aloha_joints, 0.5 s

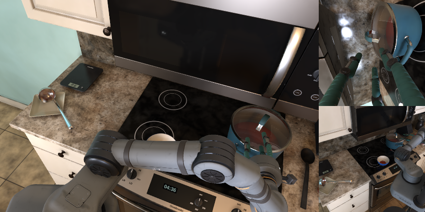R joints 29 75 63 77 -75 -90 -61, 358 -584 225, 92 -25 -31, -40 -54 -74, 54. Torso joints 922. Base. Camera -168 -200 971, 68 -2 -73, 1 -100 3
[0.513, 1.307, 1.107, 1.352, -1.302, -1.568, -1.073, 0.42, 0.922, 0.000, 0.000, 0.000]

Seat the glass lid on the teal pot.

done
